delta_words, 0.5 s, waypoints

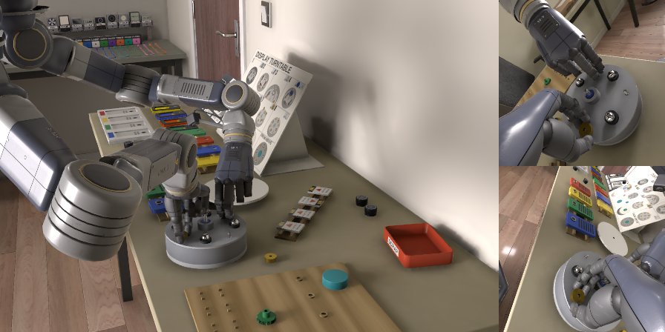R -142 531 1016, 0 100 -1, 4 1 100, 17, tips 15 31 124, 24 64 126, 6 62 125, -10 41 58, -21 40 53. L -56 531 1117, 0 100 0, 15 0 99, 16, tips 15 -32 124, 24 -63 126, 6 -62 125, -10 -41 58, -21 -40 53. Base. Camera 596, -1 36 93, 100 2 0

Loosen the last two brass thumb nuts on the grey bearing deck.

R right 1 away 1 ccw 51 tipleft 1 close 15t501506499i499492498m500497499r500500502l500500502 L down 1 away 2 ccw 51 close 15t500493498i499507498m500504498r499499498l500499498 B500500500
